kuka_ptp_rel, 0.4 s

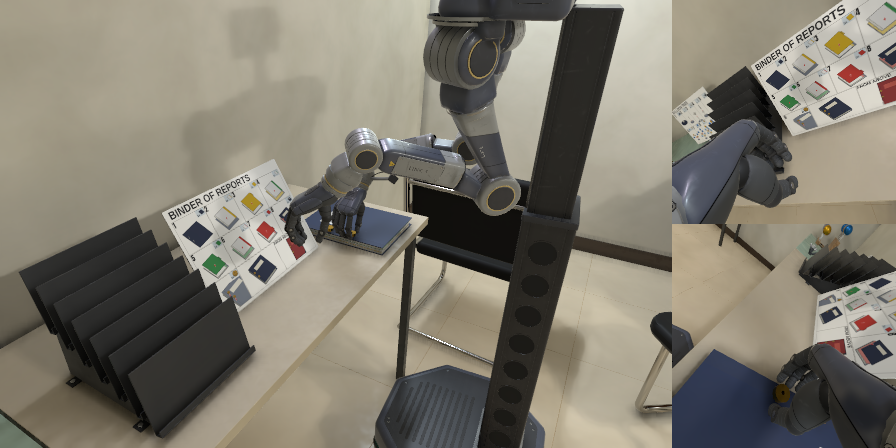R joints 11 11 -17 62 42 -67 -89, 413 -83 43, 0 -1 -100, 17 99 -1, 30, tips 15 24 124, 21 69 126, 4 69 125, -13 69 121, -28 71 109. L joints 55 -20 -21 125 6 -72 -22, 344 301 241, 0 0 -100, -97 -26 0, 20, tips 15 -29 124, 21 -64 126, 4 -64 125, -12 -65 122, -28 -67 109. Torso joints 759. Base. Camera -96 1077 739, 39 -80 -47, -90 -44 -1

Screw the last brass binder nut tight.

R: PTP_REL {A1 -1.45, A2 7.12, A3 -1.97, A4 -8.28, A5 1.69, A6 -8.17, A7 -13.86}
R: GRIP(16.8)
R: SET_thumb({thumb_x 0.0, thumb_y 6.3, thumb_z 0.1})
R: SET_index({index_x 0.0, index_y -8.1, index_z -0.9})
R: SET_middle({middle_x 0.0, middle_y -7.9, middle_z 0.1})
R: SET_ring({ring_x 0.0, ring_y -4.7, ring_z 0.0})
R: SET_little({little_x -0.1, little_y -6.5, little_z 0.0})
L: PTP_REL {A1 0.01, A2 -0.22, A3 0.13, A4 0.21, A5 0.09, A6 0.03, A7 -0.18}
L: GRIP(19.4)
